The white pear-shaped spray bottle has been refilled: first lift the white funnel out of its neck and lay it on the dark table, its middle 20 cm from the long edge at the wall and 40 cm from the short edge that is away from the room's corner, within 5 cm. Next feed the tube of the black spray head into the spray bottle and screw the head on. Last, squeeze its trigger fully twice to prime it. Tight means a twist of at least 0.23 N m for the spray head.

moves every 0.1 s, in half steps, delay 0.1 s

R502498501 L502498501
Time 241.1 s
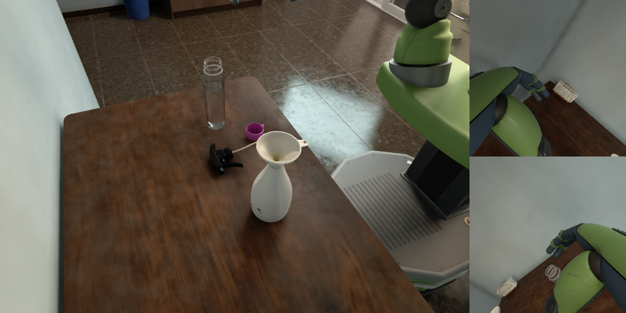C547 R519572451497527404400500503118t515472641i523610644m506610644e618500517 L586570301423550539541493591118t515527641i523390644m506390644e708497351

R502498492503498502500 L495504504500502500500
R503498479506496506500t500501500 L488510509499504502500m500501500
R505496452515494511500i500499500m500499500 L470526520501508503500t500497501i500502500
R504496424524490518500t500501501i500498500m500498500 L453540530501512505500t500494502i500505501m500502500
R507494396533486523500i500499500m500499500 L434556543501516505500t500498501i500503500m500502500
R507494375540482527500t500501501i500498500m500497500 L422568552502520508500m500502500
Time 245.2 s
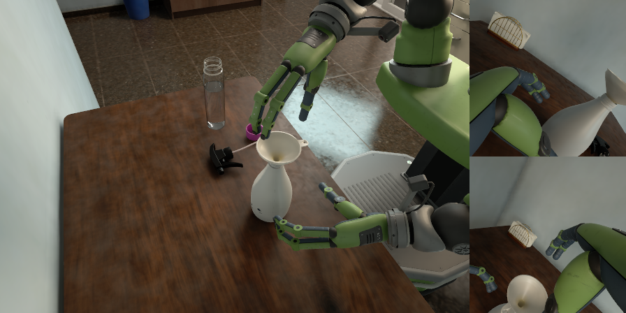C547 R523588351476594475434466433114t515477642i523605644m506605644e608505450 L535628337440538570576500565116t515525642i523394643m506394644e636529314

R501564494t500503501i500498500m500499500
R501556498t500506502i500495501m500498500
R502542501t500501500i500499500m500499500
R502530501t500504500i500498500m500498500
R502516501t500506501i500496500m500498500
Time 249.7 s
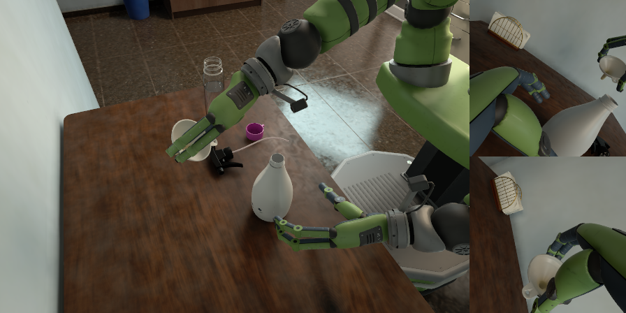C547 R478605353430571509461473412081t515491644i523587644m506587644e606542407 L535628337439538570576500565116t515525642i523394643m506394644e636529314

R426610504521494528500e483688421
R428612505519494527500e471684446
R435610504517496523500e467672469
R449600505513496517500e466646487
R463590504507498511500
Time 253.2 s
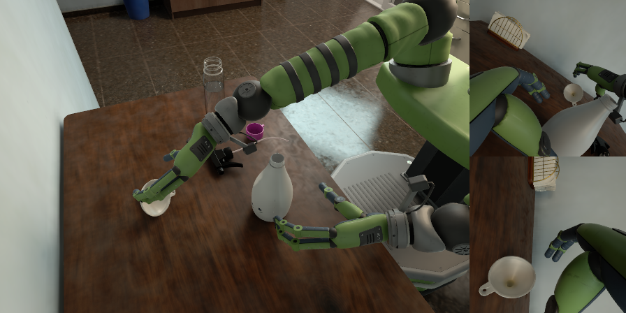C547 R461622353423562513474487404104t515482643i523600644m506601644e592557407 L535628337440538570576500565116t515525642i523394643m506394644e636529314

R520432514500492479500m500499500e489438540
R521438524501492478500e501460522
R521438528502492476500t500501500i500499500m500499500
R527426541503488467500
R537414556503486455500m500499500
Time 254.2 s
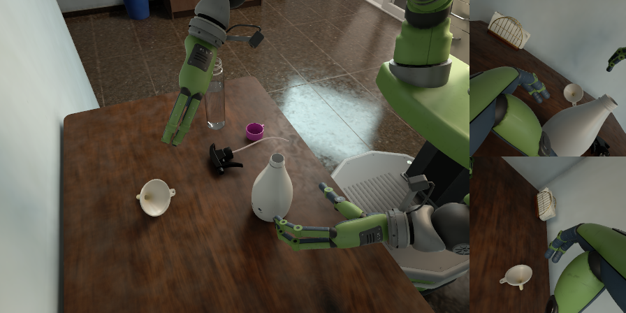C547 R478599369466594504489500401099t515484643i523598644m506598644e585539424 L535628337440538570576500565116t515525642i523394643m506394644e637529314

R560588555503482451500
R555594545502484457500
R544594537501488466500
R530584524501494478500
R517572514500496488500
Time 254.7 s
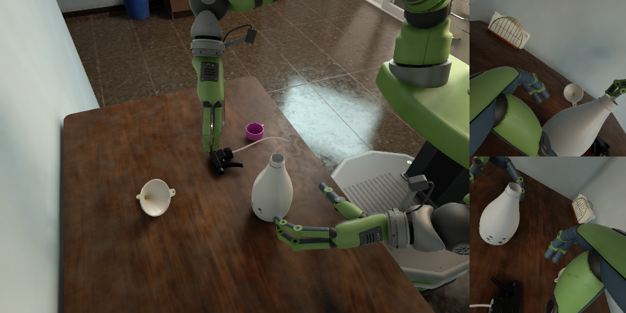C547 R490616379495600503501503400099t515484643i523598644m506598644e578542427 L535628337440538570576500565116t515525642i523394643m506394644e637529314

R508554507
R502538504
R501520503
R501506503
hold
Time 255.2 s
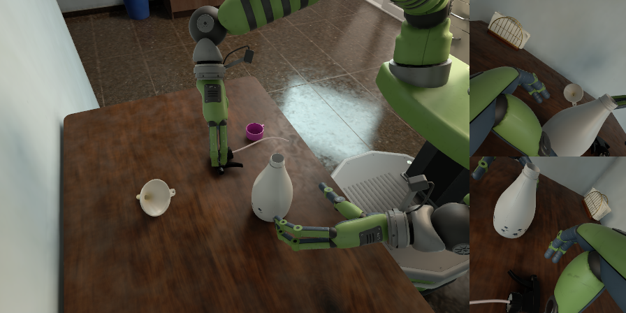C547 R492628380500600503503503400099t515484643i523598644m506598644e576546427 L535628337440538570576500565116t515525642i523394643m506394644e637529314

hold
hold
R503510502t500502500i500499500
R505526503t500501502i500497500m500498500
R509544505500498500500t500504501i500498500m500499500
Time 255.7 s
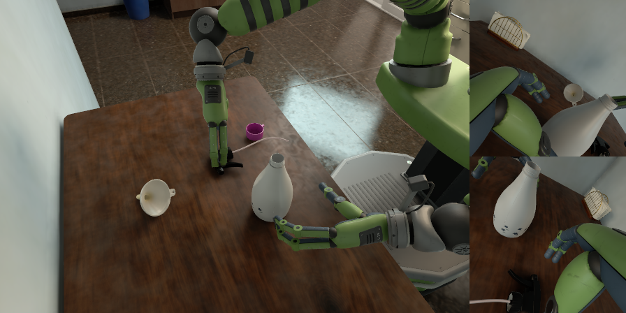C547 R493629380500600503503503400098t515485643i523598644m506598644e576547426 L535628337440538570576500565116t515525642i523394643m506394644e637529314

R508552507t500500502i500498500m500498500
R508552507t500501499i500498500m500497500
R506546506t500502502m500499500
R502536504t500509503i500494500m500498500
R499526502t500502499i500495500m500495500
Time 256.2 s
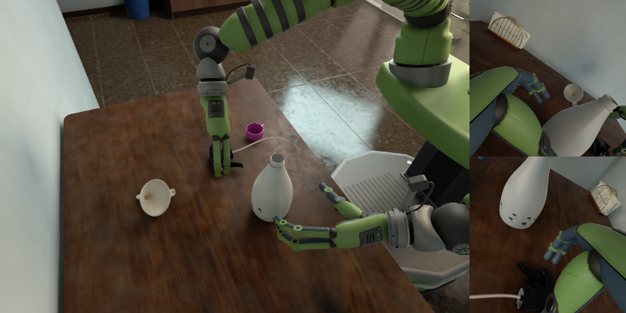C547 R494640381500600503504503400092t515487646i523594644m506595644e575550425 L535628337440538570576500565116t515525642i523394643m506394644e637529314

R496516500t500502497i500496500
R494508499t500501496i500498500m500495500
R494502499t500503499
R496500500t500503500
R497498501t500503501i500497500m500498500
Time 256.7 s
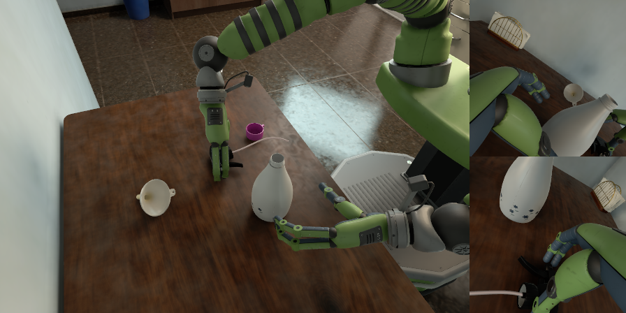C547 R492643381500600503504503400082t515491643i523589644m506589644e573553425 L535628337440538570576500565116t515525642i523394643m506394644e637529314

Rt500507502i500494500m500497499
Rt500501500i500501500m500501500
Rt500499499i499500500m500498500
Rm500492500
Rt500503501i500498500m500499500
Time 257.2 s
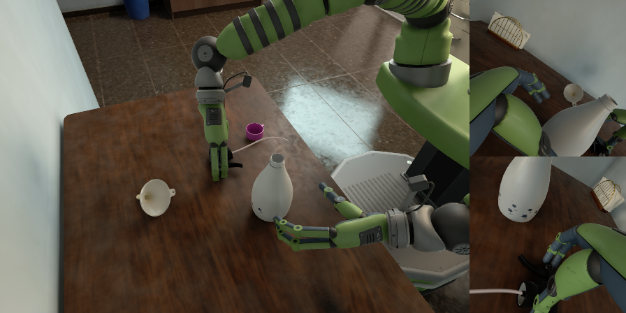C547 R492643381500600503504503400079t515494644i523587644m506587644e573553425 L535628337440538570576500565116t515525642i523394643m506394644e637529314

Rt500506502i500496500m500501500
hold
Rt500507502i500494500m500499500
R502496501t500507502m500498500
R502486501t500508501i500493499
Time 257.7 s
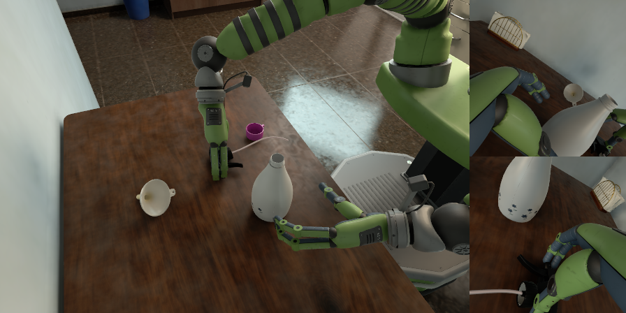C547 R492643381500600503504503400075t515496645i523586644m506585644e573553425 L535628337440538570576500565116t515525642i523394643m506394644e637529314

R502474501i499492499m500498499
R501456503t501509502i499490499m500497499
R501444503t501511503i499489499m500496500
R501436503t501512503i499488499
R501436503
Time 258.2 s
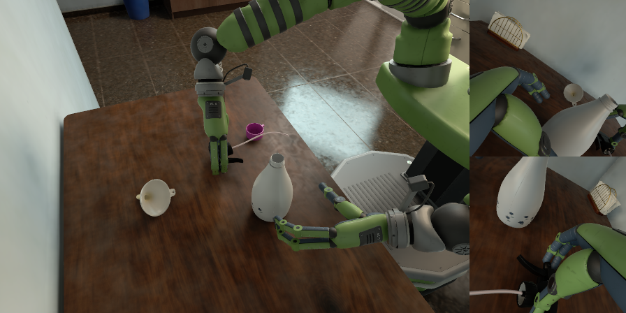C547 R492636380500600503504503400071t515498645i524586644m506582643e575549426 L535628337440538570576500565116t515525642i523394643m506394644e637529314

R502442501501500498500t501513502i498486498
R502456501t501515503i498485498m500497499
R502472501
Rt501517503i499484498m501496499
hold
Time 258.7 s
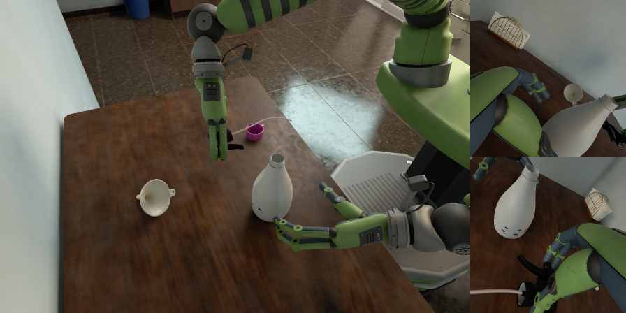C547 R492626380501600504504504400070t515499645i523586644m505582643e576546427 L535628337440538570576500565116t515525642i523394643m506394644e637529314

hold
hold
hold
R503486499495498504500 L496502507t500497501i500504500m500504500
R507470495493494508500 L490506513i500503500m500503500
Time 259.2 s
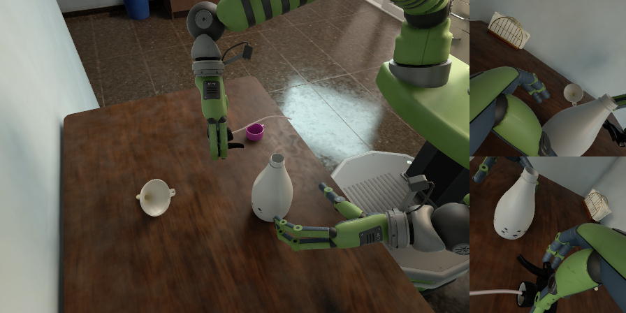C547 R492626380501600504504504400070t515499645i524586644m506582643e576546427 L535628337440538570576500565116t515524642i523394643m506394644e636529314

R514440487487488515500 L482510520t500499501i500500501m500501500
R520416481484482521500 L477512524t500499500i500501500m500501500
R528390475477476528500t503516503i497483498 L473516526t500501500i500499500m500499500e471524502
R536376474472470532500 L472516528t500499500i500502500m500501500
R544370475470468536500 L474514529m500501500
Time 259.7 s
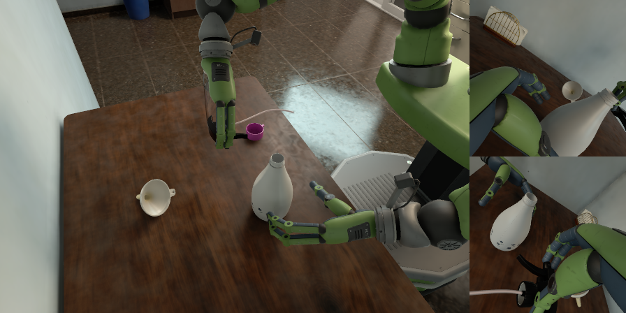C547 R495610376486599491516493402070t516498645i524586644m506581643e584531431 L530631341440538570576500565111t515522643i523396644m506396644e631532315

R550370478468466539500 L477514528i500503500m500503500
R555374476467466541500 L479512525t500498500i500501500m500501500
R558378471464464542500e552430553 L481512521t500495501i500503500m500502500
R560384468464462542500 L485506519t500498500i500502500m500502500
R563392462463460544500 L488504516t500498500i500502500
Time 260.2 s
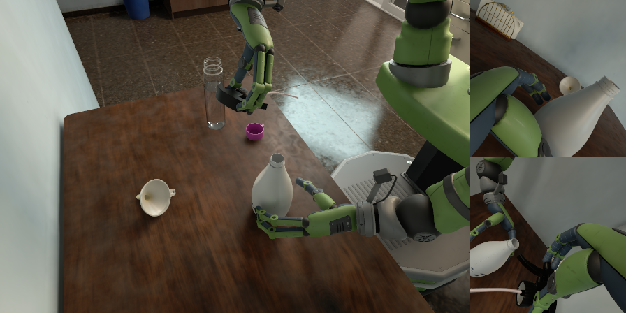C547 R504584369466587464542480411070t516498645i523586644m506581643e595516441 L525634346440538570576500565105t516519643i523399644m506399644e627535317

R565404459462460545500t500516503 L494502510t500493502i500506501m500504500
R567416456461458547500 L499502506t500497499i500505500m500505500
R566430453459458548500 L501500503t499498502i500509500m500509500
R565444452459458548500 L501498503t499497499i500509500m500510500
R563460455458458550500e491502504 L501498503t500495499i500498500m500505500
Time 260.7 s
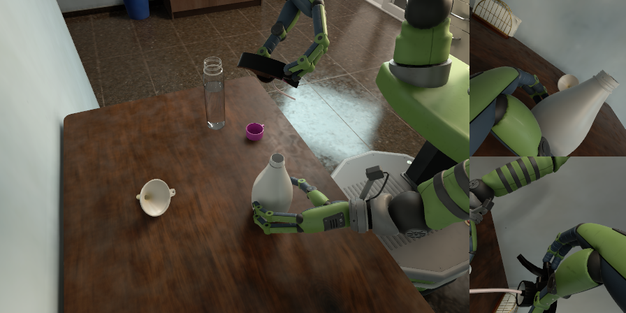C547 R518561356457553427576478439070t516498645i523586644m506581643e601507453 L524635348440538570576500565092t515514645i523408644m506407644e625536318

R561474461459456551500 Lm500504500
R560490472459456551500 L501498503
R557506482459458548500 Lt500495503i500504500m500503500
R552520493461460544500 L498500503t500489506i500510500m500507499
R546526501465464540500 Lt500483505i499513499m500510498
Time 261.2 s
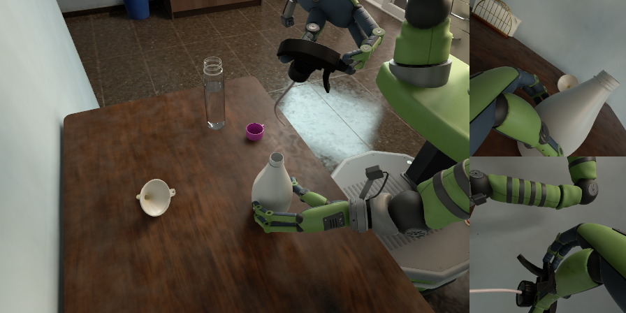C547 R531555348469517406595495468070t516498645i523586644m506581643e598509452 L524635348440538570576500565091t515513644i523406644m506408644e625536318

R535526504473472531500 Lt500485503i499511499m500509498
R525522505481482521500 Lm500509499
R513514505490490513500 Lt500485501m500509499
Li500510500
Li500509499
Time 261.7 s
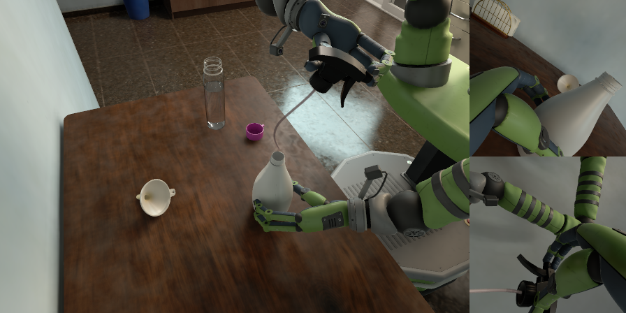C547 R539559348487493401598512486070t516498645i523586644m506581643e593513449 L523635349440538570576500565083t515509646i523411644m506411644e624536318

hold
hold
R503502502497502501500
R505508503497504501500t500515503m501498500
R509518505495506501500
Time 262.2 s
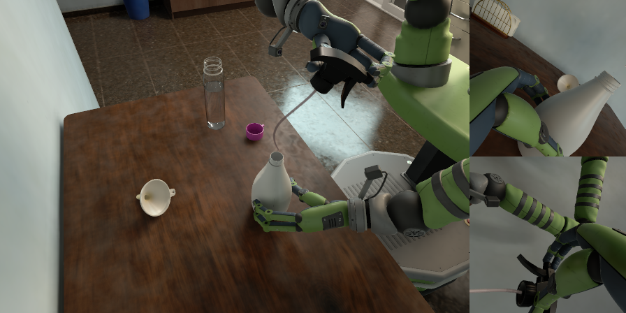C547 R539560348487492401598513486070t516498645i523586644m506581643e593513449 L523635349440538570576500565086t514511644i524410644m507410644e624536318

R509526508494506503500
R510532506494506503500e499506490 Lt502482504
R511534504e499508486
R512534500
R512534500499500497500
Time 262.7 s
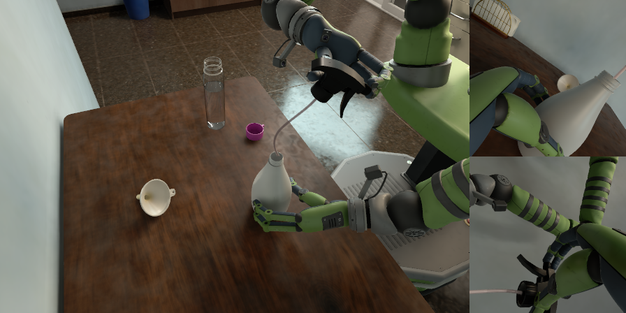C547 R540565349483488402597514482070t515498645i523586644m506582644e593513448 L523635348439538570576500565086t515511644i524410644m507410644e624536318

R506536501499500495500
R498538503497500489500
R485538505498500480500
R473534507495500472500
R465532508494500466500
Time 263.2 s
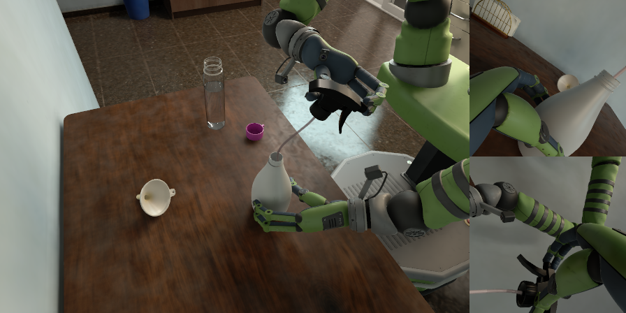C547 R540574349482488402598505481070t515498645i523586644m506582644e588519445 L523635348439538570576500565086t516511644i524410644m507410644e624536318

R458532508492500465500
R456540509494500466500 Lt500481505m499511498
R457548510496500470500
R467558509496500479500
R475560507498500487500
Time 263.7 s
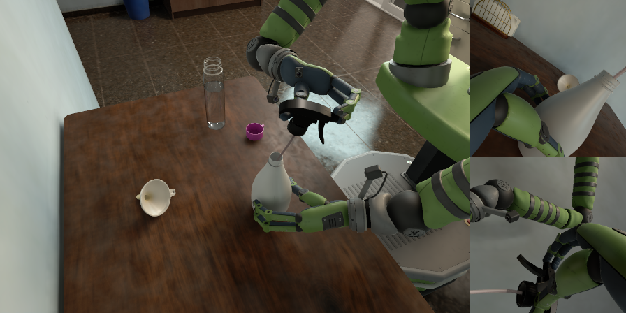C547 R530583350479489403596480482070t515498645i523586644m506582644e577530444 L523635348439538570576500565084t516509645i524410644m506410644e625536318

R486558504498500496500
R494550503499502502500t502514502e481536480
R499538502500502504500
R499526502
Lt500484503m500509499
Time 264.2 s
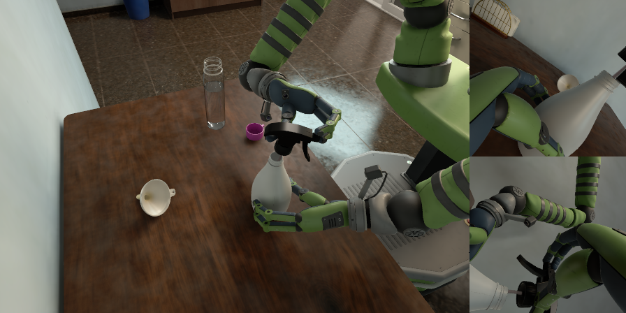C547 R528595351478489403596478481071t515498645i523586644m506581644e573537440 L523635349439538570576500565084t515509645i523410644m506410644e624536318

R501504503
hold
hold
hold
hold
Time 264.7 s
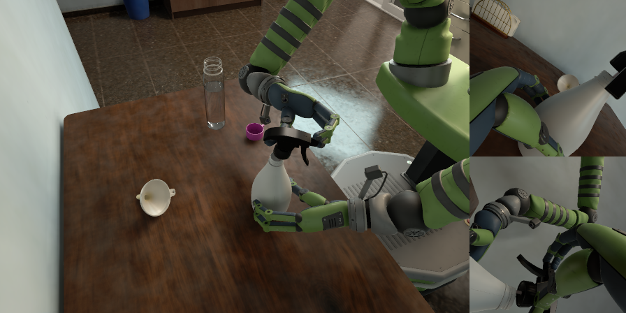C547 R527596351478489403596478481071t516498645i523586644m506581644e572537440 L523635348439538570576500565085t515509645i524410644m507410644e624536318

R503498499
hold
hold
hold
R498502503500498500500
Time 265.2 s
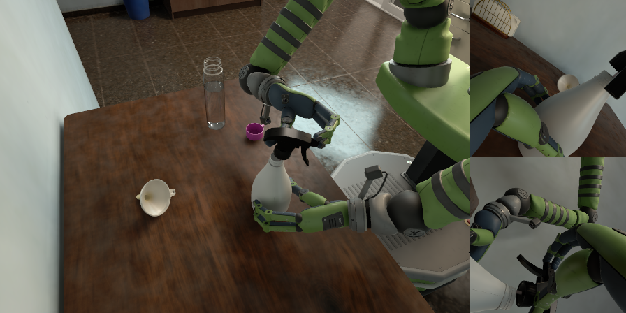C547 R528596351478489403596478481071t516498645i523586644m506581644e572537440 L523635348439538570576500565085t515509645i524410644m507409644e624536318

R495506504
R493512505
R494512506
R497508505
R498506503
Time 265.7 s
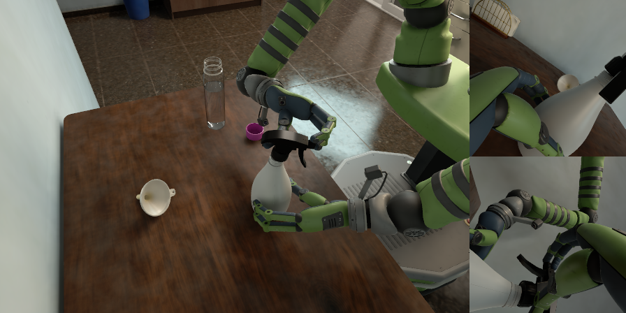C547 R526598351479489403596478482071t516498645i523586644m506581644e571539440 L523635348439538570576500565085t515509645i524410644m507409644e624536318

hold
R499502502
R498500503502500501500
R496502502
R496500502500500500500
